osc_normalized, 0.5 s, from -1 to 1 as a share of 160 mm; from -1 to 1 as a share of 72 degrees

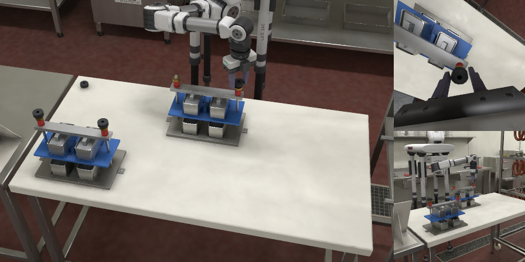R 649 126 1031, 0 0 -100, -68 74 0, 43. Base. Camera 2047 301 2140, -70 -17 -69, -22 98 -1

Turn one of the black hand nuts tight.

[0.000, -0.001, 0.002, 0.001, 0.002, 0.001, 0.59, 0.000, 0.000, 0.000]
